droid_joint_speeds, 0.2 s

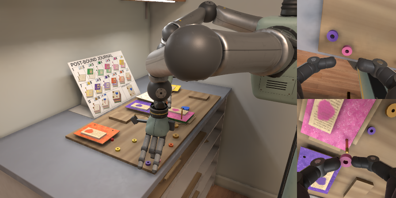R joints 108 3 -111 91 -69 17 59, 501 37 967, 0 0 -100, -49 87 0, 14, tips 0 -18 129, 23 90 138, 0 14 130, -23 90 138. L joints 119 74 -133 132 -74 -5 -116, 356 359 908, 0 0 -100, 17 -99 0, 29, tips 0 24 129, 23 -103 129, 0 -23 131, -23 -99 133. Torso joints 749. Base. Camera 49 948 1373, 47 -80 -37, -86 -51 1

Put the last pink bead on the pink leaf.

[-0.04, -0.01, -0.01, 0.00, 0.02, -0.03, 0.01, 1.00, 0.000, 0.000, 0.000, 0.000, 0.000, 0.000, 0.000, 0.000, 0.000, 0.000, 0.000, 0.000, -0.11, -0.03, -0.01, -0.05, 0.09, -0.08, -0.03, 0.77, 0.000, 0.000, 0.000, 0.000, 0.000, 0.000, 0.000, 0.000, 0.000, 0.000, 0.000, 0.000, 0.000, 0.000, 0.000, 0.00]
